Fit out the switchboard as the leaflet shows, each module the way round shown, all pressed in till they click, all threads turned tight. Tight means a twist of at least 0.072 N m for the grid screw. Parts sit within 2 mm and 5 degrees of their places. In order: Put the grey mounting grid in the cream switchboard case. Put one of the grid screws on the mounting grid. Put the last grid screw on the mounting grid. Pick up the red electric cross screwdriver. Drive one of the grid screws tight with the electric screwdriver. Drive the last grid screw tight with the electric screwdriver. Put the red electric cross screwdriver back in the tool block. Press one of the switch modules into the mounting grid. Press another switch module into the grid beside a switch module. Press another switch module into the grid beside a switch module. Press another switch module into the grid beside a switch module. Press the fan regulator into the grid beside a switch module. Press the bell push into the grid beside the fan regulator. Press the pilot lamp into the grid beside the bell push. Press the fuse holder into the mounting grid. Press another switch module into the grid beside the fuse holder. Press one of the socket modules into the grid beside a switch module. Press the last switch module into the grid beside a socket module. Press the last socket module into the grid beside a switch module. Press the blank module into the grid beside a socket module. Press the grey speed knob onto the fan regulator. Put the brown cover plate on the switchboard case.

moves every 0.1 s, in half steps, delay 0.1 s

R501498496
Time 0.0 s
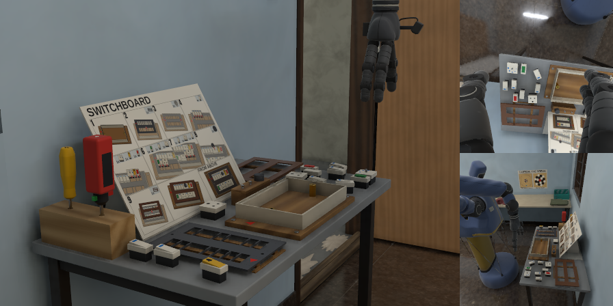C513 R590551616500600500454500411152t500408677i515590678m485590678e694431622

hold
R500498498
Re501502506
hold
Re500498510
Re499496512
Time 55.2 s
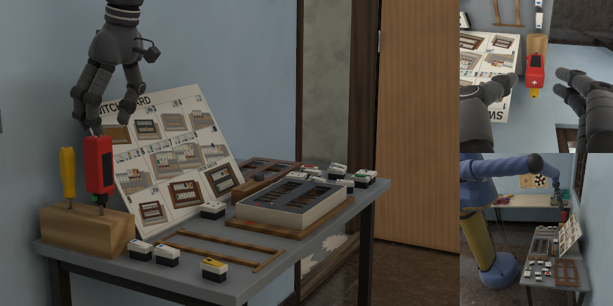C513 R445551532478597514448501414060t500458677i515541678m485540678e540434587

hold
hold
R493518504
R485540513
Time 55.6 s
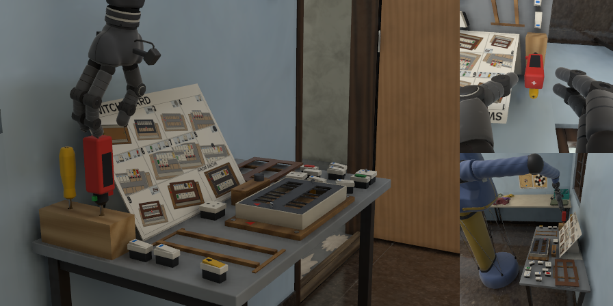C513 R444551532478597513448500414060t500458677i515541678m485540678e540434588

R482556514
R485562513500502500500
R486566509
R488562505e493542486
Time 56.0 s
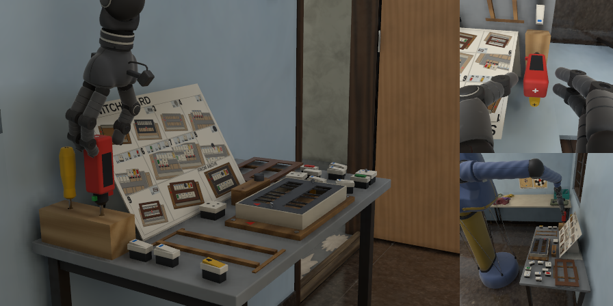C513 R441563535478597513448500415060t500458677i515541678m485540678e539442586

R491548504e493530486
R493530503
R498514500
R500502498
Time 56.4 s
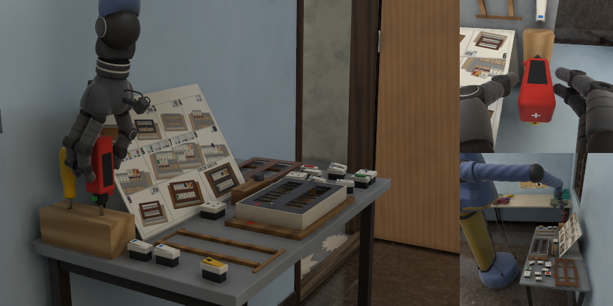C513 R438574536478597513448500415060t500458677i515541678m485540678e538449583

hold
hold
Rt500505500i500495500m500495500
hold
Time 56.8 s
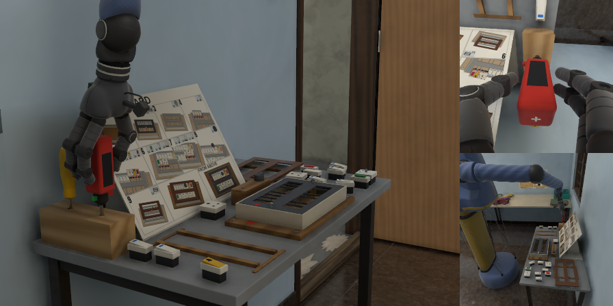C513 R438575537478597513448500415060t500458677i515541678m485540678e538449584

Rt500505500i500495500m500495500
Rt500505500i500494500m500495500
Rt500505500i500494500m500495500
Rt500505500i500494500m500495500
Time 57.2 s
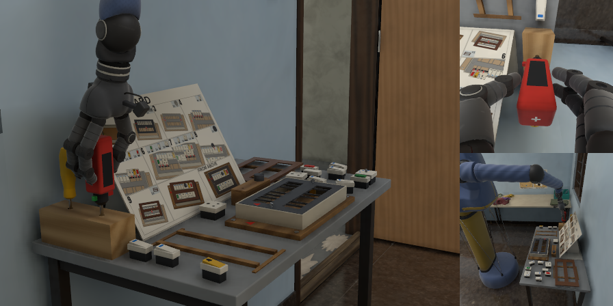C513 R438575536478597513448500415050t500463677i515535678m485535678e538449584

Rt500505500i500494500m500495500
Rt500505500i500494500m500495500
Rt500505500i500499500m500495500
Rt500511497i500492497m500493498
Rt500522492i500483494m500484495
Rt500530487i500475491m500477492
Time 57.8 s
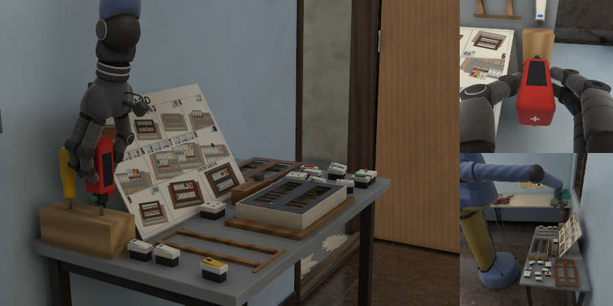C513 R438575536478597513448500415038t500469677i515530679m485530679e538449584

R500484498
R500462498t500529488i500475492m500476492
R500442498
R501428496
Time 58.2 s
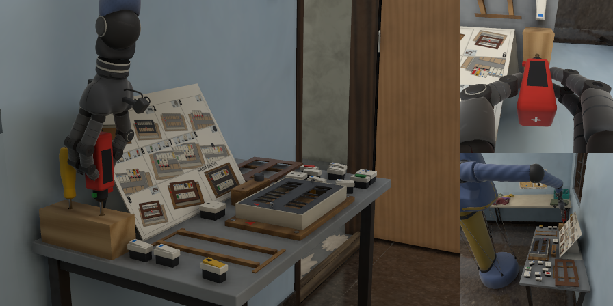C513 R438572537478597513448500415036t500471676i515529678m485529678e538447584

R503422497
R505424497e500456500
R514438501
R531458507
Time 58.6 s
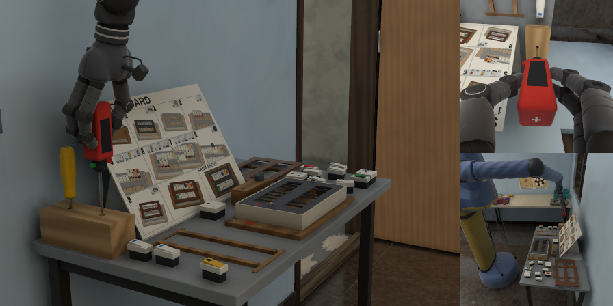C513 R438559537478597513448500415036t500471676i515529678m485529678e539438586

R556478515
R579496523
R594504528
R598506527e551500563
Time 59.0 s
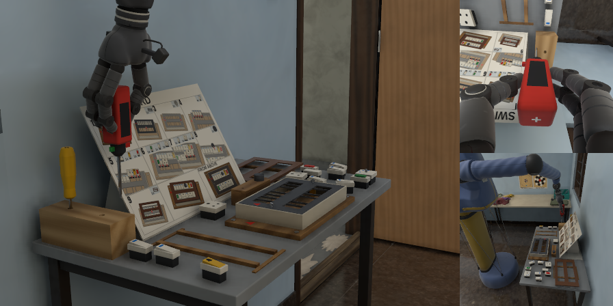C513 R447552539478597514448500415036t500471676i515529678m485529678e546434596

R598506527e552496560
R598506527
R598508527
R598508527
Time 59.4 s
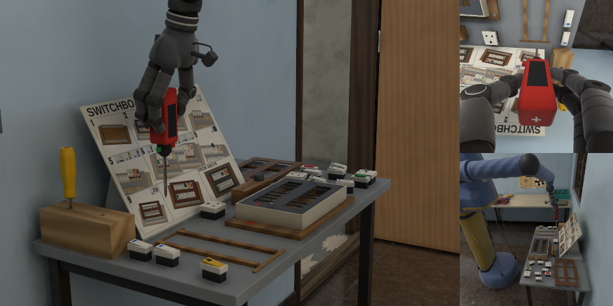C513 R471554547477596513448500415036t500471676i515529678m485529678e558434610

R600508528e559502553
R598506527
R598506527
R600508528
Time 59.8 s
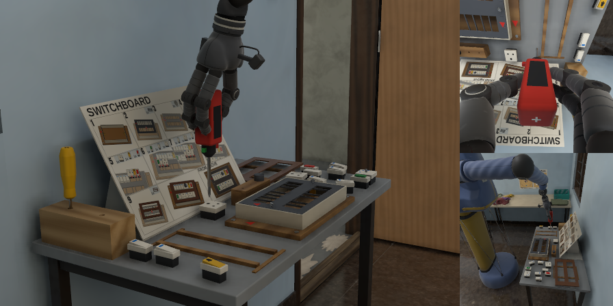C513 R493556554477596513448499415036t500471676i515529678m485529678e572434623

R596506527e569508547
R592506528e568502543
R579504523
R558502514
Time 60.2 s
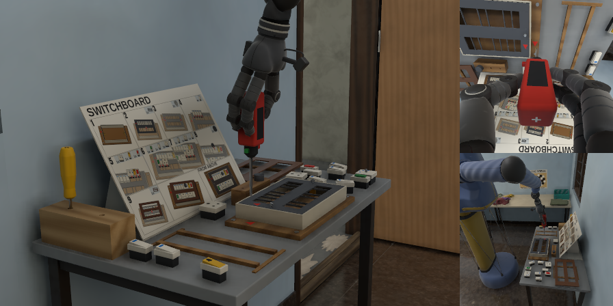C513 R514559561477597513448499415036t500471676i515529678m485529678e587435633

R535500506
R514498501502500499500
hold
hold
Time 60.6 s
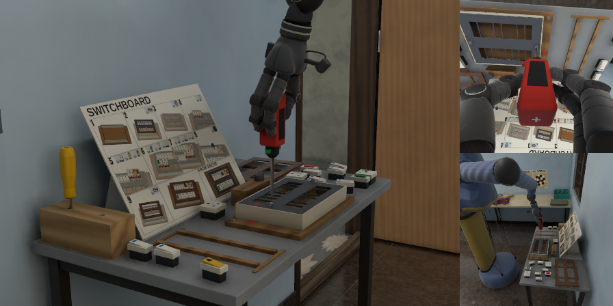C513 R523560563478597513448500415036t500471676i515529678m485529678e593436636

R500496498
R502500500
R502510500
R500514500
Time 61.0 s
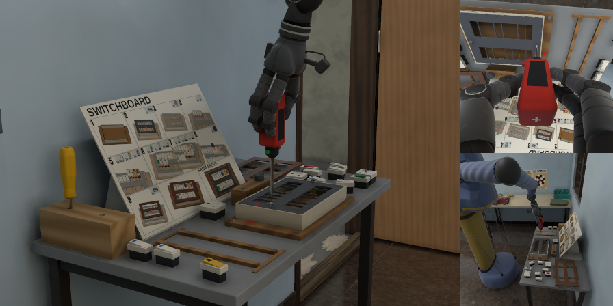C513 R522560564478597514448500415036t500471676i515529678m485529678e593436636

R500512498
R500510498
R501510496
R502506499
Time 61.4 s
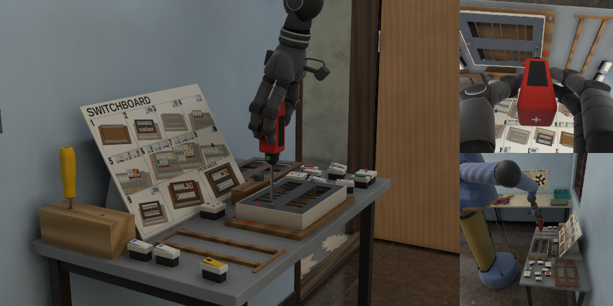C513 R522564564478597514448500415036t500471676i515529678m485529678e592439636

R502506499
R502506499500500500500
hold
hold
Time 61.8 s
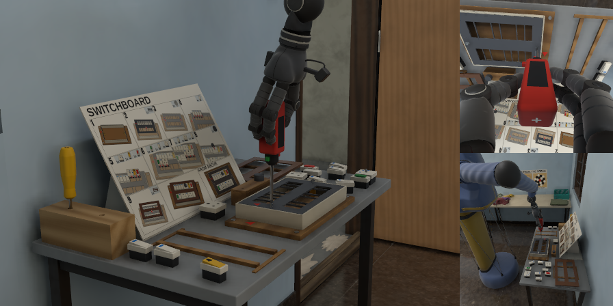C513 R522564564478597513448500415035t500471676i515529678m485529678e593439637

R500506498
hold
R502506499
hold
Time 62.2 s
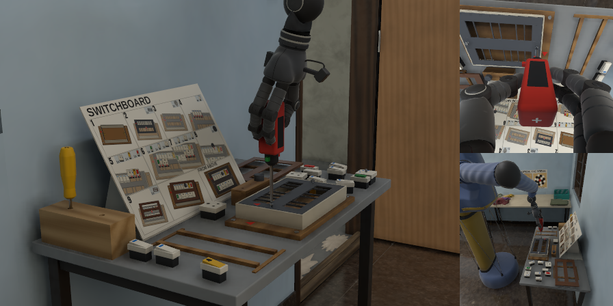C513 R522564564478597513448500415035t500471676i515529678m485529678e593439637

R502506499
hold
R502506499
hold
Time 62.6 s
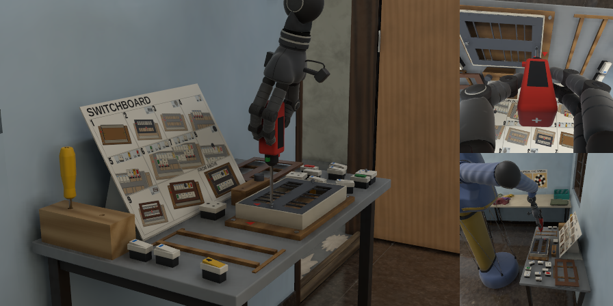C513 R522564564478597513448500415035t500471676i515529678m485529678e593439637

R502506499
hold
R502506499
hold
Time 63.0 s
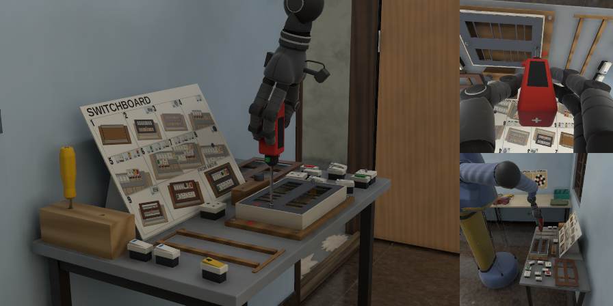C513 R522564564478597513448500415035t500471676i515529678m485529678e593440637

R502506499
hold
R502506499
hold
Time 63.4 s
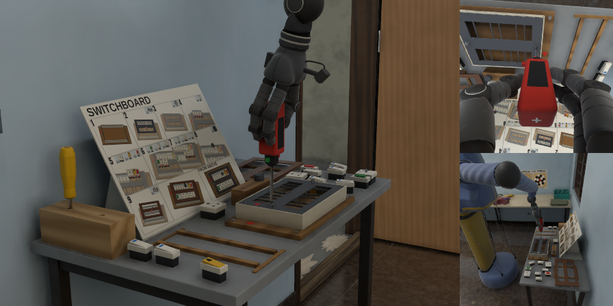C513 R522564564478597513448500415035t500471676i515529678m485529678e593440637

R502506499
hold
hold
R502508499
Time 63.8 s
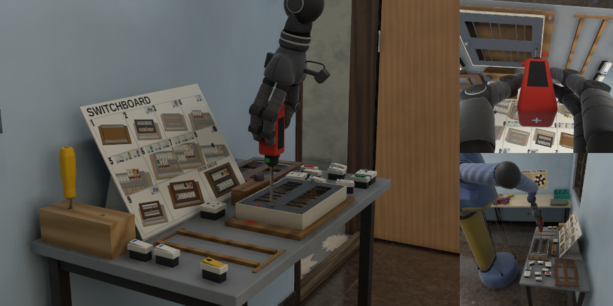C513 R522564564478597513448500415035t500471676i515529678m485529678e593440637

hold
hold
hold
hold
